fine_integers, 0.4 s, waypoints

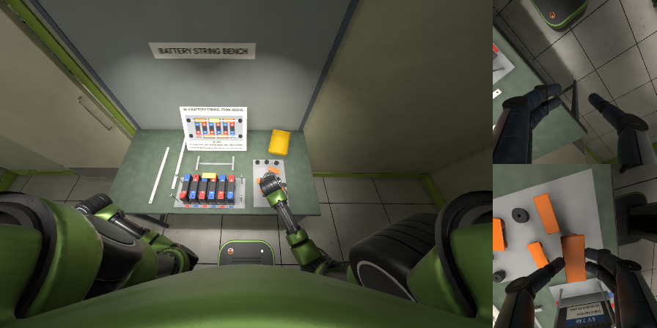R 430 -114 966, 0 0 -100, -99 16 0, 27, tips 0 -22 145, 12 21 147, -12 21 147. L 197 560 1052, 0 0 -100, -76 64 -1, 40, tips 0 29 146, 12 -28 147, -12 -28 147. Base. Head 0 60. Camera 98 0 1834, 50 0 -87, 0 -100 0
42975,-11424,96619,20295,-23963,39,2660,0,-2238,14454,1151,2145,14654,-1152,2117,14671,19657,56044,105239,-13229,28465,-79,3983,0,2910,14575,1152,-2795,14676,-1152,-2771,14705,0,0,0,-14,10479

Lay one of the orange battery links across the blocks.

48017,2831,104034,21805,-22490,-277,1159,0,-811,13964,1151,863,14257,-1152,872,14301,19745,56094,105189,-13231,28470,-85,3989,0,2904,14579,1152,-2811,14673,-1152,-2754,14706,-1,-4,-1,-17,10464
